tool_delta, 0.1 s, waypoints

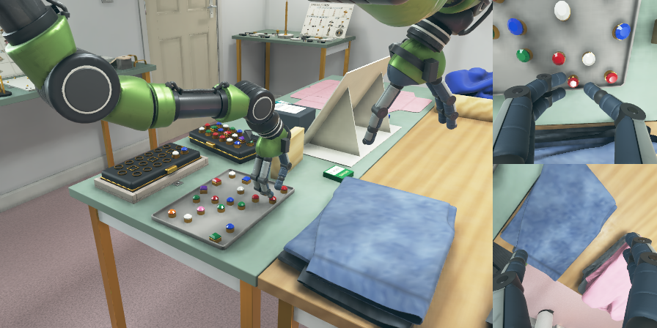R 281 243 670, 12 98 15, 97 -15 20, 126, tips 0 -75 146, 12 74 147, -12 74 147. L 59 460 857, 0 100 0, 70 0 71, 23, tips 0 21 145, 12 -20 147, -12 -19 147. Camera 503, 0 42 91, 100 1 0

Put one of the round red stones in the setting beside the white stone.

R500500500 L500500508500500500501t500500501i500500500m500501500
